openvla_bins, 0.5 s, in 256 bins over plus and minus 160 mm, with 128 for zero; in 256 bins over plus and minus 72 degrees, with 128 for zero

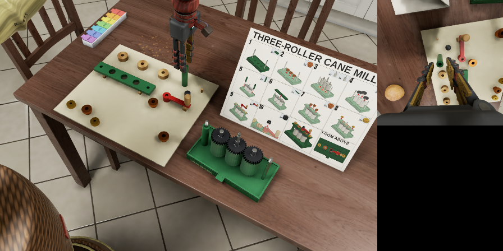R -13 -213 1096, -2 57 82, -57 66 -48, 37. Camera 898, 1 -57 -82

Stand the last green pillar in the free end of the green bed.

128 150 160 128 128 128 25
